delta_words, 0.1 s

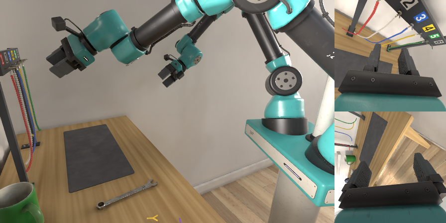R -16 194 1008, -76 60 -25, 18 56 81, 94. L -318 72 588, -83 53 -18, -48 -50 72, 41. Camera 397, 0 34 94, 100 1 0

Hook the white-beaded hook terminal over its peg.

R right 0 L right 31 up 32 near 8 tipnear 2 ccw 4 open 40
